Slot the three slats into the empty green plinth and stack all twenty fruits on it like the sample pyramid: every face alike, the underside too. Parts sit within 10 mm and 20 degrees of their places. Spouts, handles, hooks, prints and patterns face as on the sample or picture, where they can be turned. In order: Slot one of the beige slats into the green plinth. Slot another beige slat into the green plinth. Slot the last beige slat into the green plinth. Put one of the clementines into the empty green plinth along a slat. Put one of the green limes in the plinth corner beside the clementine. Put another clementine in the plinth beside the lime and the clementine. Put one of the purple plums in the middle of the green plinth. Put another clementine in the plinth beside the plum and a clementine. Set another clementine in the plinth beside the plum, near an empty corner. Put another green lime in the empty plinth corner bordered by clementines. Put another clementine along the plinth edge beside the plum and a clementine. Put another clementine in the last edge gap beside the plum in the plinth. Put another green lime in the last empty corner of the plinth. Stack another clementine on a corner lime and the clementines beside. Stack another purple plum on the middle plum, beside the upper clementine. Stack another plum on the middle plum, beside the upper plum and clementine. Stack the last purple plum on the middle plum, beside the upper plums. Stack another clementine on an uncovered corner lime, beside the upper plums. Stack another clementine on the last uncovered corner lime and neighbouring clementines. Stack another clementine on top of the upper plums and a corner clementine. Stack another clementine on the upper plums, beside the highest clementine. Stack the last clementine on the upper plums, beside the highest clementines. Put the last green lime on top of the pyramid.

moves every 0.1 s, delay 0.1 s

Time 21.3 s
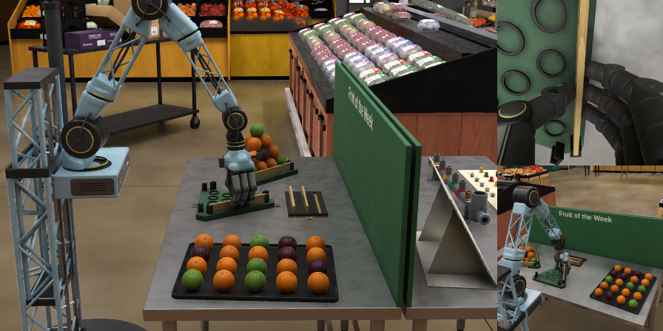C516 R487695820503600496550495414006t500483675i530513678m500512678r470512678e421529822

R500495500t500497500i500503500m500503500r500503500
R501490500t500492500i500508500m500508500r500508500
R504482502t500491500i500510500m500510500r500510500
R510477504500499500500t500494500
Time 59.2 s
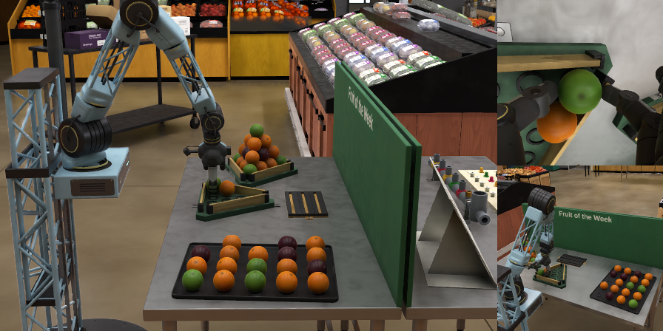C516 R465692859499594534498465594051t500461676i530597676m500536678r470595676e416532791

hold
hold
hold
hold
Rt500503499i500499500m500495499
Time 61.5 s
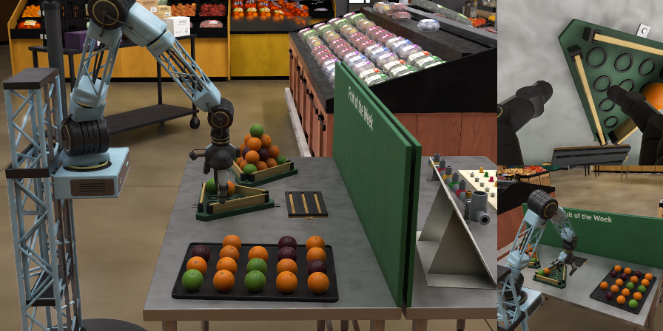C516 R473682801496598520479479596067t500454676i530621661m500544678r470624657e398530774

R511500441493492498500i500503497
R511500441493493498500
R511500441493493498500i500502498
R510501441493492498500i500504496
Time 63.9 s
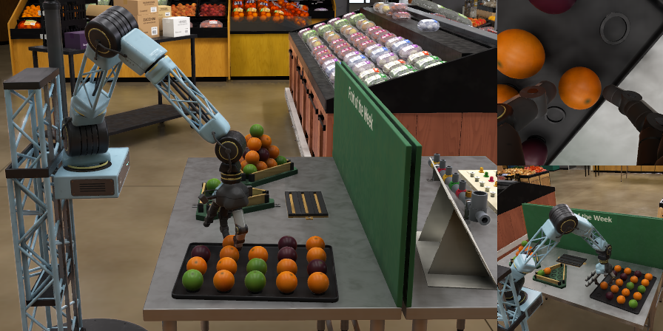C516 R484697734500600500456500590055t500460676i530621660m500538678r470625657e402547751

R500503500t500505500m500495500
R500501500t500502499m500496499
Rt500504499i500501499m500492498r500497503
Rt500505499i500496503m500490498r500493506
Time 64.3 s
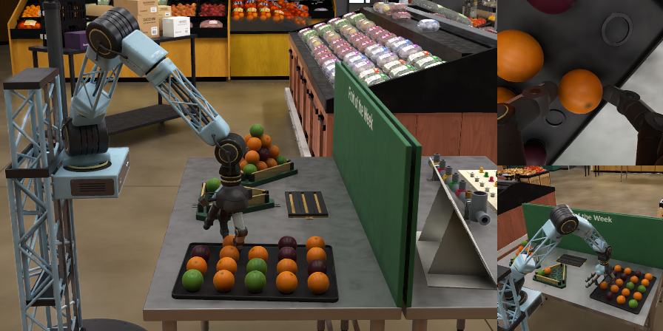C516 R484697734500600500456500590052t500461676i530621661m500537678r470624657e403547751

Rt500506499i500493506r500493506
R500500500i500493506r500492506
R500496500i500495504r500492506
R500490501i500495503r500492506
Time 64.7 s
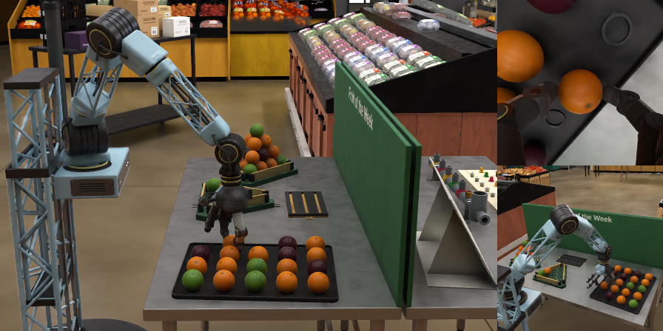C516 R484697734500600500456500590051t500462676i530612668m500536678r470615665e403547751

R499481505r500492505
R498475512i500498501r500492505
R495474527501499500500i500495503r500493504
R492478542502498501500i500494504r500493504e490482519
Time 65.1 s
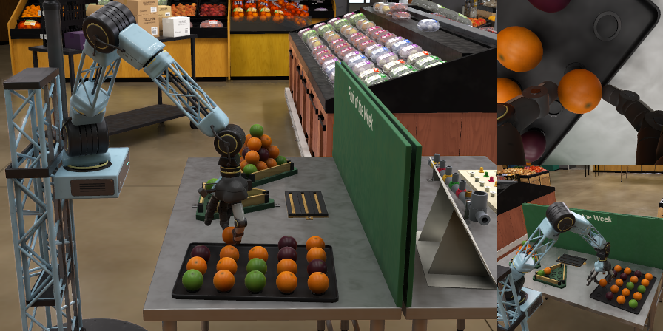C516 R483689739500600500456500590051t500462676i530607670m500536678r470605671e399541756

R490485552503497502500
R490491556505496503500r500495503
R490495558506495504500i500500499r500496502
R490496558506495504500
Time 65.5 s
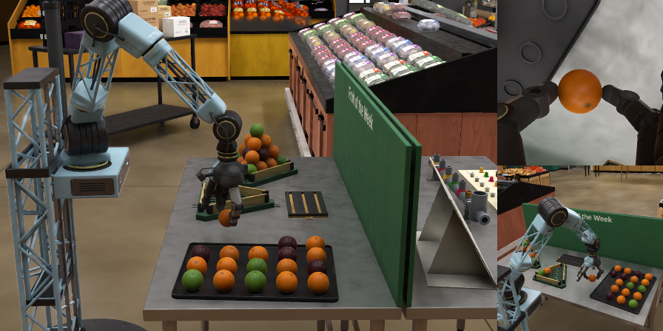C516 R479684760497600505452494587051t500462676i530602674m500536678r470599675e397536763

R490496559506495504500i500500499
R490497558507495504500i500495502r500499500
R490497558507495504500i500493503r500499500
R490497558507495504500
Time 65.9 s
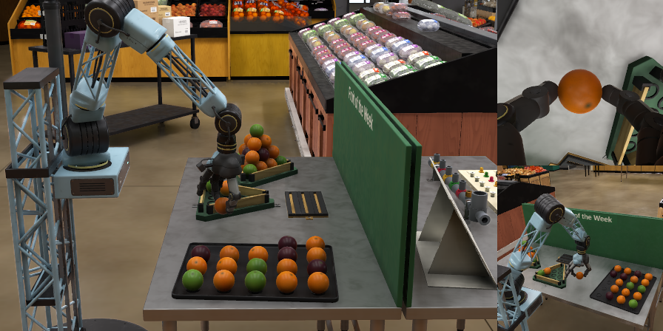C516 R476683784491599513446485583051t500462676i530598674m500536678r470597676e399534768

R490497559506495504500i500496502r500498501
R490497559506495504500
R490497559507495504500
R490497558507495504500
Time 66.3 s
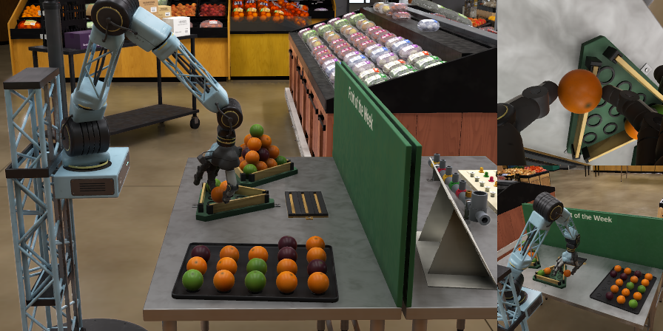C516 R472681808485597519442476577051t500462676i530595676m500536678r470595676e403533772

R490497558506495505500
R490498558505495504500
R490500557505496503500
R490505552504498502500
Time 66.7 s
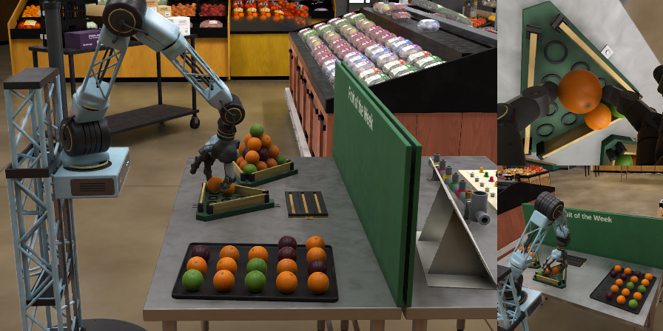C516 R468681828479595524438468572051t500462676i530595676m500536678r470595676e408534774

R492513543
R495520531
R498523517
R499522506
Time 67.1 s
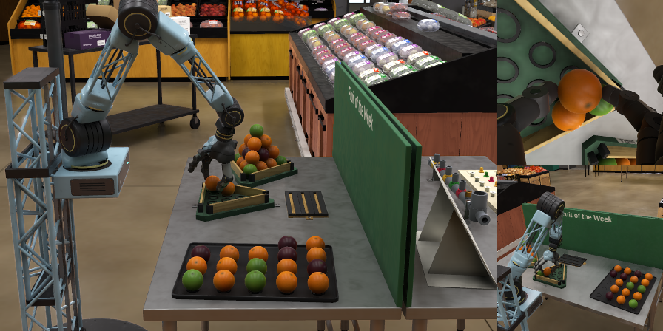C516 R466688845477594526438466571051t500462676i530595676m500536678r470595676e419538778

R499517500
R500511500
hold
hold
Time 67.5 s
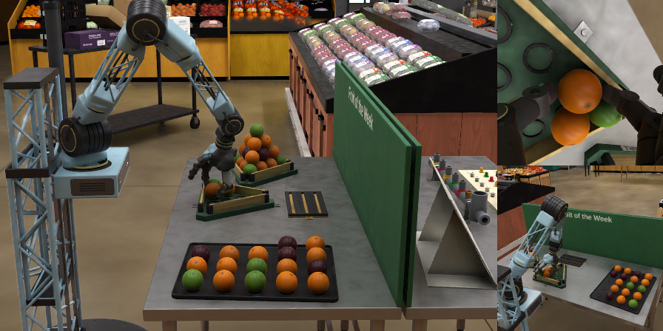C516 R466693845477594526438465571051t500462676i530595676m500536678r470595677e423541777

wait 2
Rt500503499m500495499
R500499500t500499500m500499500
Rm500501500
R500498499
R501494499t500499500m500501500
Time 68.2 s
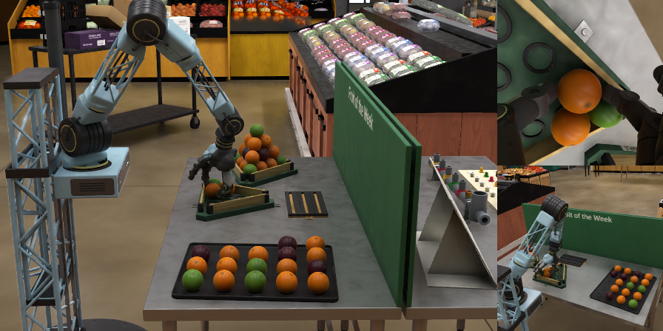C516 R465693845478594526438465571054t500460676i530595676m500537678r470595677e423541777

R502489497t500499500m500501500
R505483492t500495500i500502499m500505500r500502499
R510479483t500493500i500515492m500507500r500515491
R518481470499502500500t500494500i500520489r500519489
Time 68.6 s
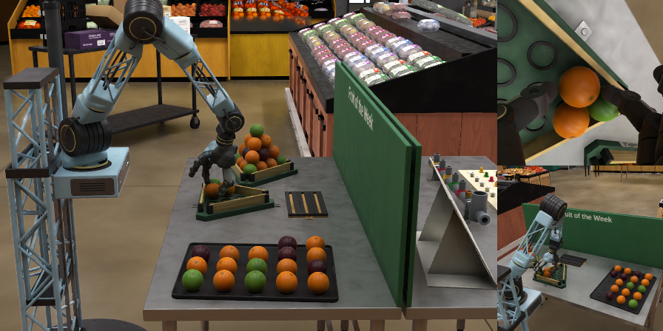C516 R467688843478594526438466571058t500458676i530595676m500540678r470596676e418538777

R524486458499506499500i500522486r500520488
R526493452498511499500i500516489r500516488
R526497450496516498500i500511492r500511491
R526499452495519497500i500506495r500507494
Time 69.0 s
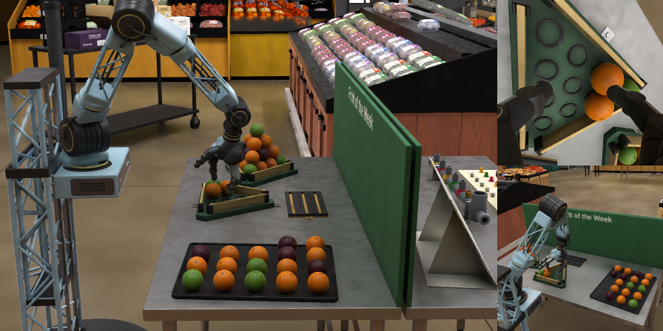C516 R476683826482595527446468577067t500454676i530620661m500544678r470618662e412537772

R526500452495520497500
R525500452495520498500i500501498
R525500453494520498500i500503497r500501499
R525499454494520498500i500504496
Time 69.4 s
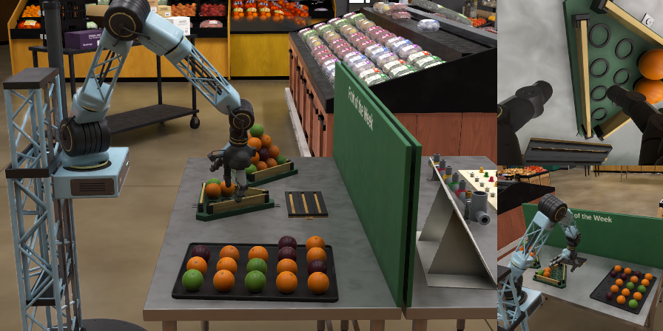C516 R485683809490596525465473590067t500453676i530622660m500544678r470624657e410537771

R525499454494520498500i500503497
R525500453494520499500i500503497
R526500454494519499500
R526500454494519499500i500503497
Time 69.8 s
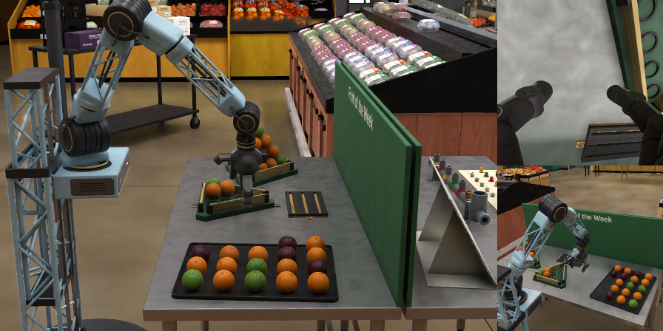C516 R496683787498598518495482598068t500453676i530620661m500544678r470625657e411538771

R526500453494520500500
R526500454493520501500
R526500454493520501500i500503497
R526500455494519501500
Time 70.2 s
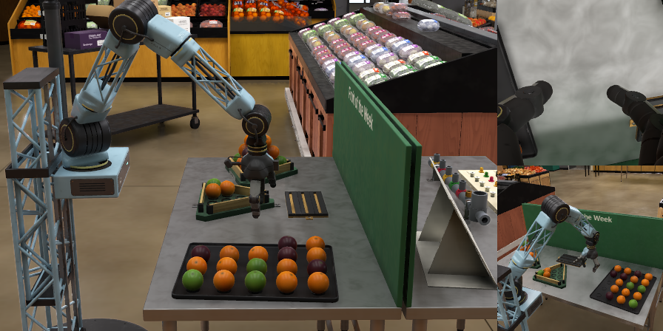C516 R506683768501599510523490597068t500453676i530619662m500544678r470625657e417541770

R526500453494519501500i500503497
R526500453495518501500i500507494
R526500455495517501500e520519492
R523501458496512501500
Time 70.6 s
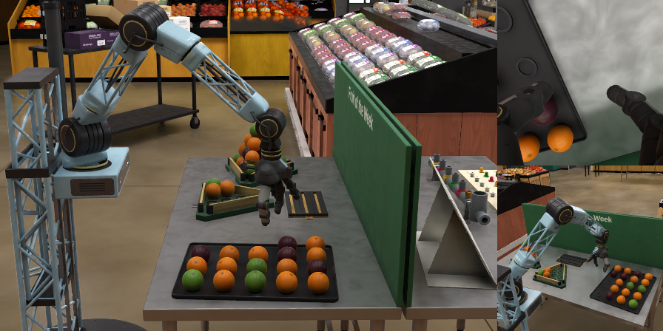C516 R516683749501600504547497588068t500453676i530620661m500544678r470625657e425547768

R521502462497507501500i500503497
R518502470
R513503477499501500500
R507505487
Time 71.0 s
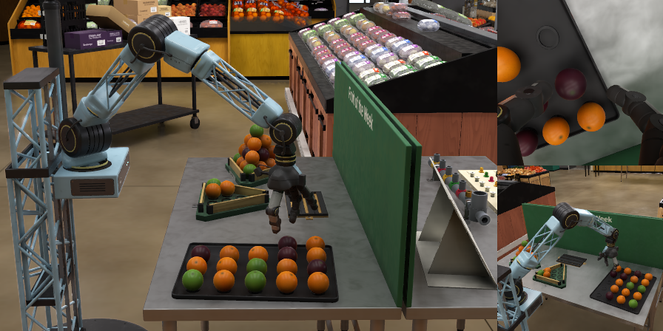C516 R523684735499600501555500583068t500453676i530624657m500544678r470625657e430554764

R503506494
hold
R500502500
hold
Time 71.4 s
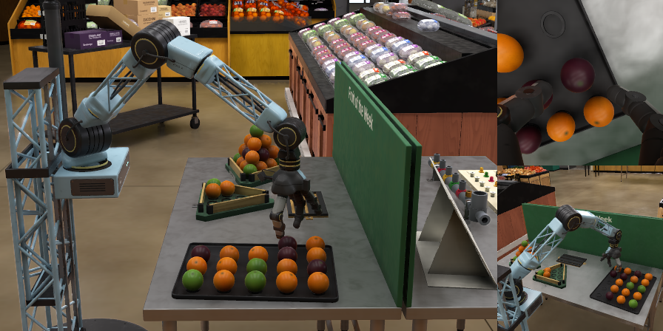C516 R525686731499600500556500583068t500453676i530625657m500544678r470625657e431556762

hold
R499513499t500504500m500496500
R497526498t500505500m500495500
R497531498t500505500m500495500
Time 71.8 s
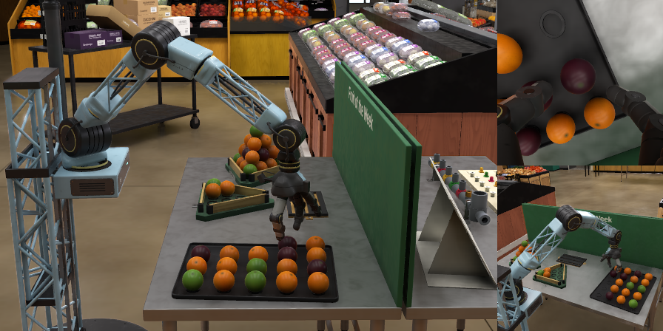C516 R525689731499600500556500583065t500455676i530625657m500543678r470625657e432557762

R499524499t500505500m500495500
R499515500t500505500m500495500
R500509500t500505500m500495500
Rt500505500m500495500
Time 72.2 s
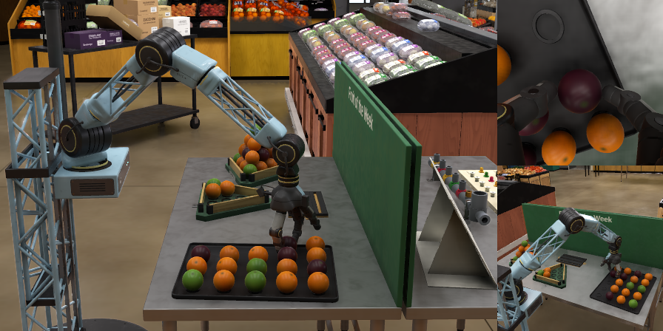C516 R525698731499600500556500583054t500460676i530625657m500537678r470625657e435561760

Rt500501499m500497499
Rt500504499i500496503m500493498r500496504
Rt500505499i500493506m500490498r500493506
Rt500506499i500493506r500493506
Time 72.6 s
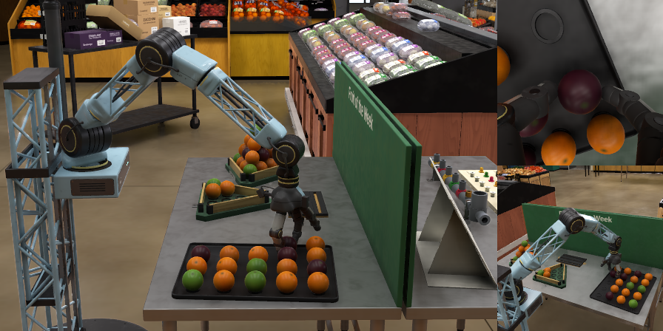C516 R525698731500600500556500583051t500461676i530621659m500536678r470622659e435562760

Ri500492506r500492506
R500496500t500506499i500492506r500492506
R499490501i500492506r500492506
R498480505i500492505r500492505
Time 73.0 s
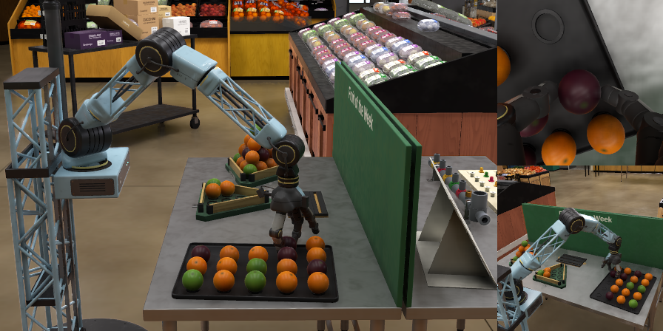C516 R524697731499600500556500583049t500462676i530612667m500534678r470613667e434561760

R494474512i500492505r500492505
R488474527500501500500i500492505r500492505
R481480541501502500500t500506499i500492505m500491498r500492505
R477487551502504499500i500492504r500492504
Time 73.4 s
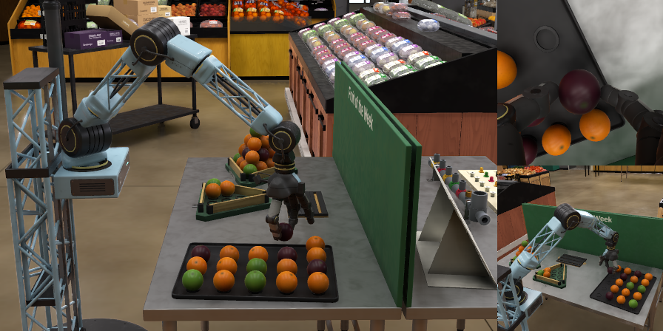C516 R521688738500600500556500583049t500462676i530604672m500534678r470604672e431555764

R475492553502505499500
R474496555503506498500
R474497556503506498500t500506499i500497501r500496501
R474498555503507498500
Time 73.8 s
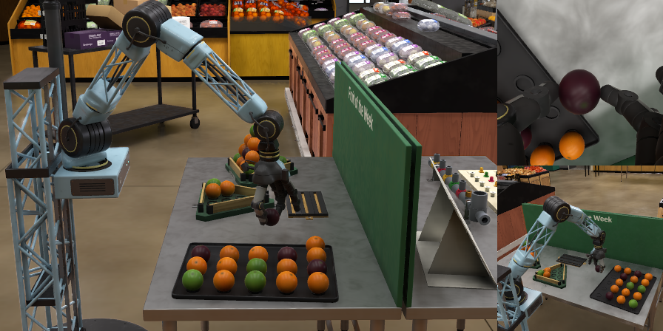C516 R510685763503600503563496578048t500463676i530597675m500534678r470597675e422540777

R474498554503507499500
R474498555504506499500
R474498554503506498500
R474498555503506498500
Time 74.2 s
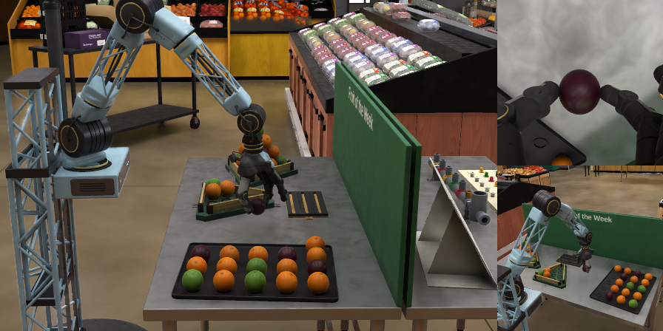C516 R502685782506600506569492572048t500463676i530595676m500534678r470594676e417534785

R474498555503507498500
R474498555503507498500
R474498554503506498500
R474498555503506498500
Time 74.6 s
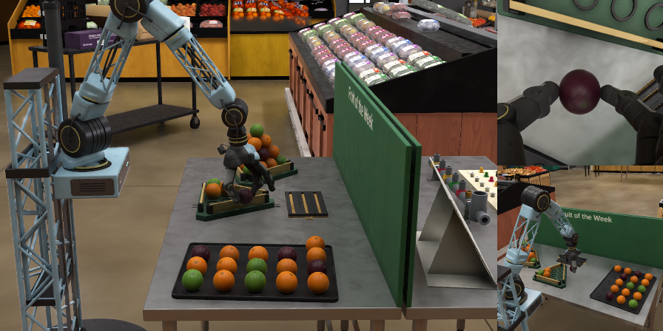C516 R490684807511599508576487564048t500463676i530595676m500534678r470594676e409526799

R474499555503506498500
R475500553502504499500
R477502550502502499500
R480507542501501500500
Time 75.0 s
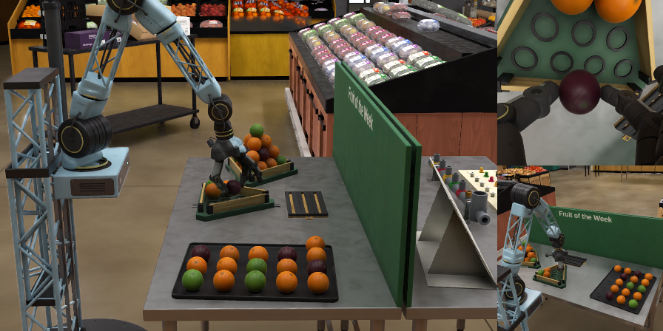C516 R481684829514599510579483559048t500463676i530595676m500534678r470594676e404522810

R483513533
R491518520
R497520509
R499517501
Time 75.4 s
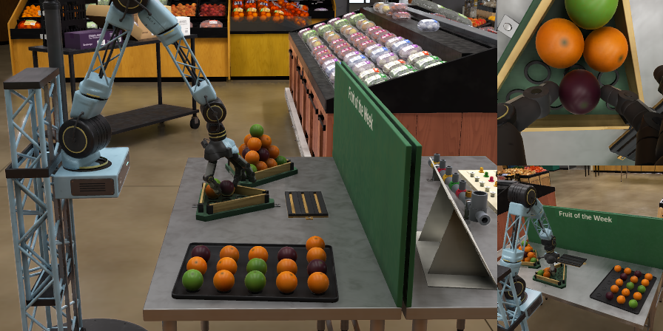C516 R477690838513599510580483558048t500463676i530595676m500534678r470594676e409524814

R499511500
R500505500
hold
hold
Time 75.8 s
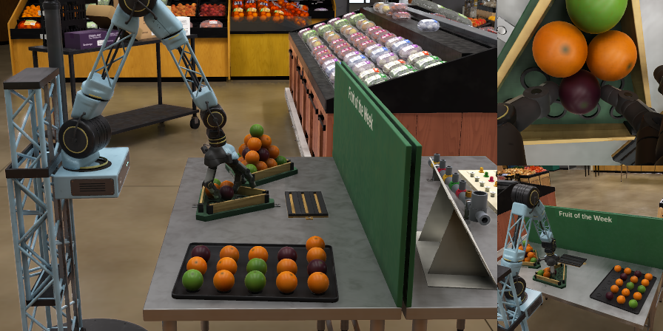C516 R477694838513599510579483558048t500463676i530595676m500534678r470594676e412525814

hold
Rt500504499m500494499
R500499500t500501500m500498500
Rt500499500m500501500
R500498500
R499494499t500499500m500501500
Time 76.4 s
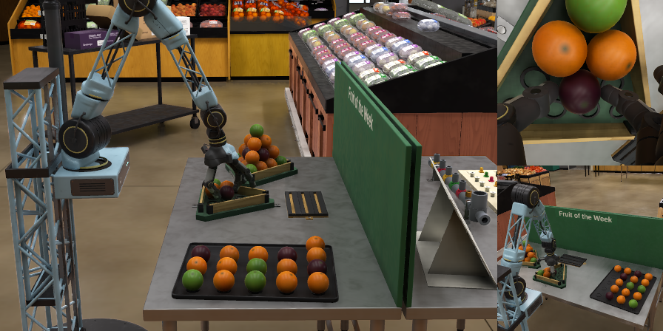C516 R477693838513599510579483558051t500461676i530595676m500536678r470594676e411525814

R499489498t500499500
R498483492t500497500i500502499m500503500r500502499
R499479484t500493500i500511494m500507500r500511495
R500481468t500491500i500517491m500508500r500520489
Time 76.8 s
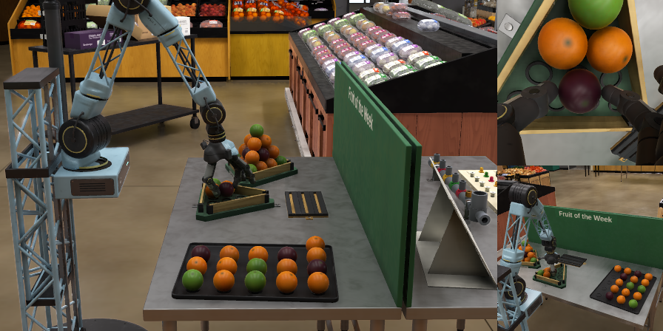C516 R476687835513599510579483559057t500459676i530598675m500539678r470597675e405522813

R502486454500499500500t500494500i500517490
R504492444499497501500t500497500i500515490m500503500r500515490
R505496440499495502500i500513490r500512492
R505499439498494503500i500510492r500510493
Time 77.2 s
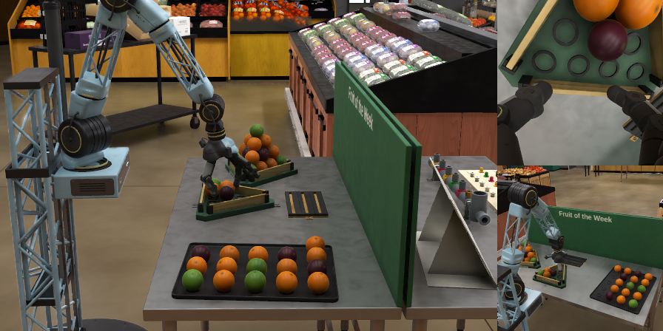C516 R477683815512599510577484562068t500453676i530618663m500544678r470618662e399521804

R505500439497494503500i500507495r500506495
R505500439497495502500r500503497
R504500440497495502500r500502498
R504500439497494502500r500505496
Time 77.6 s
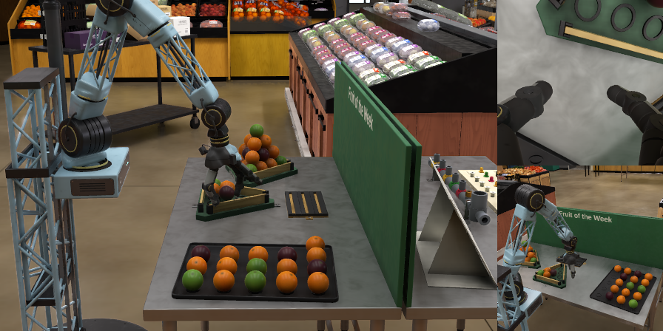C516 R478683790508599508572488568068t500453676i530625657m500544678r470621660e400524794

R505500439497494502500
R505500440497494502500r500502498
R504500440497494503500
R505500440497494502500
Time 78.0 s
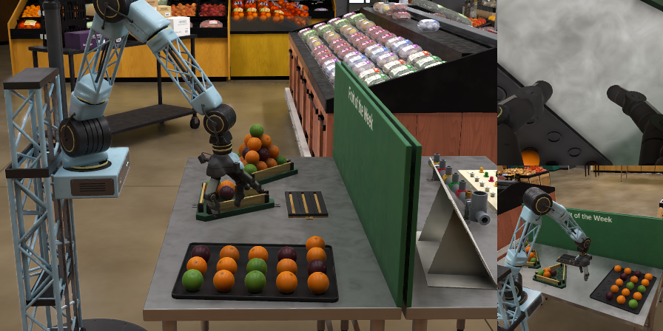C516 R479683766504600506566493575068t500453676i530624657m500544678r470625657e402528784

R505500440497494502500
R505500440497494502500
R504500440497495502500
R504500441497495501500
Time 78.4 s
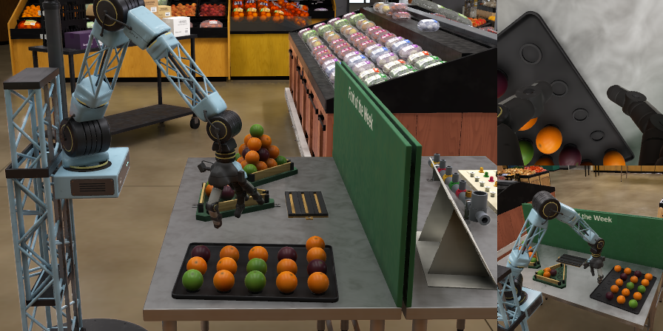C516 R481683741501600503560497580068t500453676i530624657m500544678r470624657e404533773

R504500444497495501500
R504500450
R503501458498498501500
R502502466
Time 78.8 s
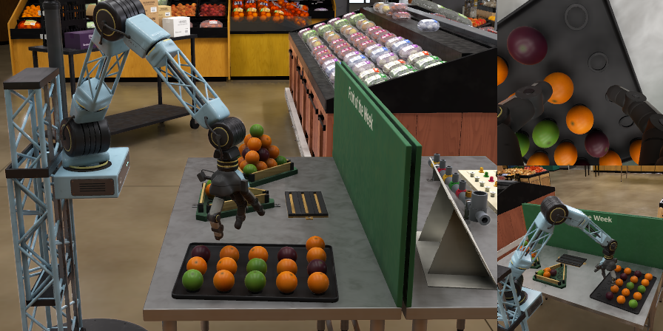C516 R482683721499600501556499583068t500453676i530624657m500544678r470624657e406539764

R502503474
R501505485
R501506493
R500504499
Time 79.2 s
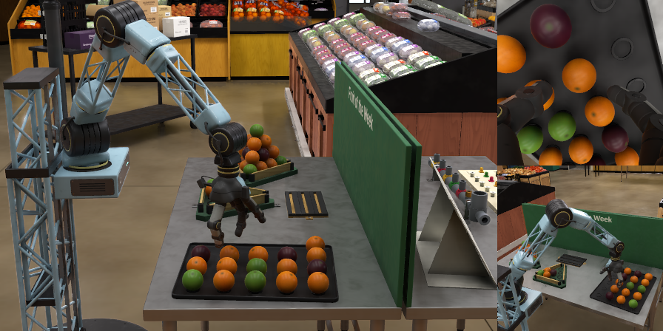C516 R482685713499600501556500583068t500453676i530624657m500544678r470624657e407542760

hold
hold
hold
R500513500t500504500m500496500
R500525500t500505500m500495500
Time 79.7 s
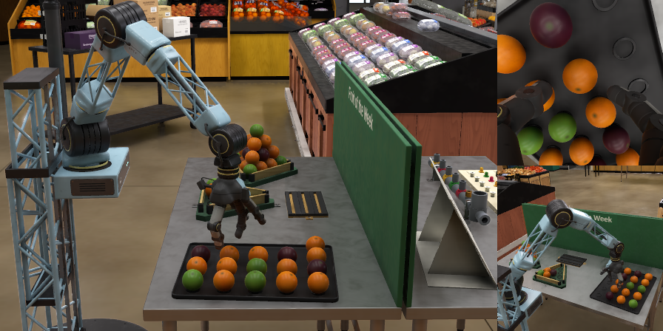C516 R482686713499600500556500583068t500453676i530624657m500544678r470625657e407543759

R499530500t500505500m500495500
R500523500t500505500m500495500
R499515501t500505500m500495500
R500508500t500505500m500495500
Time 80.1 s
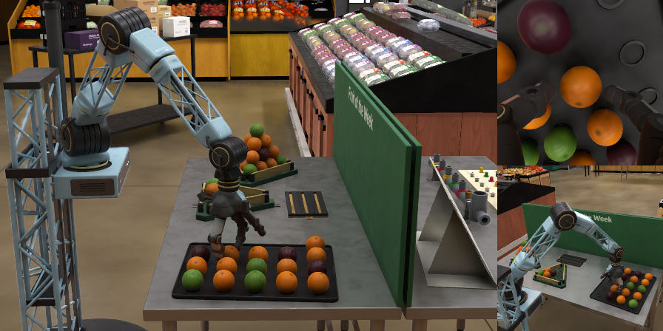C516 R482695713499600501556500583058t500458676i530624657m500539678r470624657e410546756

R500503500t500505500m500499500
Rt500501500m500498500
Rt500503499i500497502m500493498r500497503
Rt500505499i500493506m500489498r500493506
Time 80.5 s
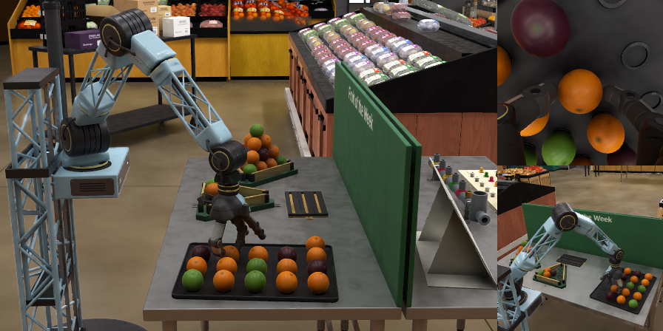C516 R482697713499600500556500583053t500461676i530624657m500538678r470624657e411547756

Ri500493506r500493506
R500500500t500506499i500492506r500492506
R500496500i500492506r500492506
R500491500i500492506r500492506
